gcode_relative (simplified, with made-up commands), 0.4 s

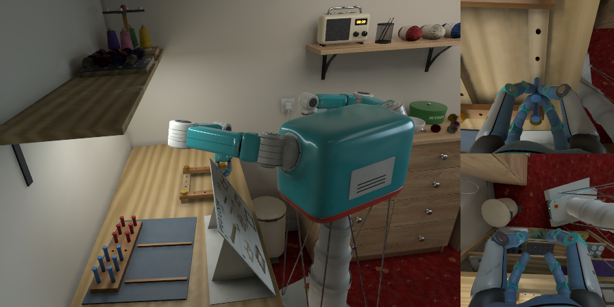R 367 -136 147, -2 1 -100, -50 87 2, 40, tips 0 -27 123, 27 0 123, 0 26 123, -26 0 123. L 444 264 71, -1 1 -100, 41 -91 -1, 12, tips 0 11 122, 13 0 122, 0 -14 122, -12 0 123. Base. Camera -718 775 792, 81 -38 -44, -45 -89 -5

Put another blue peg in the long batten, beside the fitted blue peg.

T1 G91 G1 X0.0 Y0.0 Z0.0 A0.0 B0.0 C0.0 S39.8
T2 G91 G1 X-5.6 Y12.5 Z45.4 A0.0 B0.0 C0.0 S26.9
T2 M100 (thumb) 0.0 7.2 1.1
T2 M100 (index) 5.5 0.0 1.1
T2 M100 (middle) 0.0 -4.3 1.0
T2 M100 (ring) -7.7 0.0 0.1
